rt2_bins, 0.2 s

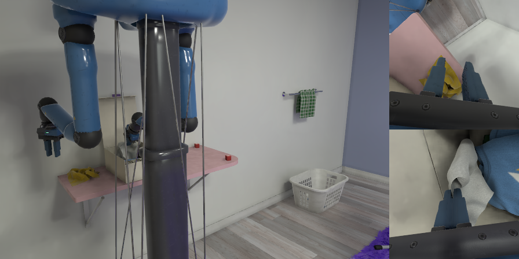R 503 -128 151, 69 1 -72, -72 2 -69, 2. L 387 287 195, 8 0 -100, 71 70 6, 30. Base. Camera -977 507 556, 78 -59 -21, -61 -79 -1

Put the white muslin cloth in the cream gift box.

0 119 128 122 128 129 128 246 128 128 128 128 128 128 174 128 128 128
